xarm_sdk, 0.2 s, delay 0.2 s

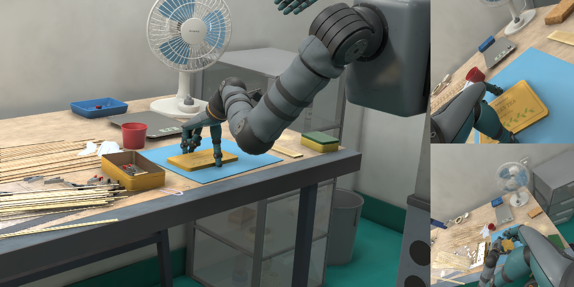R 406 -60 429, 6 84 -55, 84 -33 -42, 96, tips 15 -12 123, 21 106 124, 4 106 125, -13 107 122, -28 104 102. L 533 73 16, 1 0 -100, -100 1 -1, 96, tips 15 13 123, 24 -104 125, 6 -106 125, -10 -40 66, -22 -39 59. Camera -729 1229 584, 69 -66 -30, -67 -74 6
right.set_servo_cartesian([405.9, -60.3, 428.5, -142.1, -46.3, 39.1])
right.set_gripper_position(850)
right.move_thumb(14.9, -12.0, 123.1)
right.move_index(21.1, 105.6, 124.2)
right.move_middle(3.9, 106.3, 125.3)
right.move_ring(-12.5, 106.7, 121.6)
right.move_little(-28.2, 104.3, 102.2)
left.set_servo_cartesian([533.1, 73.0, 16.3, -179.2, 0.1, -90.3])
left.set_gripper_position(850)
left.move_thumb(15.0, 12.5, 122.9)
left.move_index(23.7, -104.1, 124.8)
left.move_middle(6.3, -105.8, 125.3)
left.move_ring(-9.7, -39.9, 65.8)
left.move_little(-21.5, -39.0, 59.4)

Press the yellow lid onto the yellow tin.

right.set_servo_cartesian([406.2, -60.5, 428.3, -142.2, -46.3, 39.1])
left.set_servo_cartesian([532.3, 73.3, 15.0, -179.4, 0.1, -90.2])
left.set_gripper_position(831)
left.move_thumb(15.0, 7.5, 123.9)
left.move_index(23.7, -99.2, 124.8)
left.move_middle(6.2, -101.2, 125.2)
left.move_ring(-9.8, -39.9, 65.9)
left.move_little(-21.3, -39.0, 59.5)
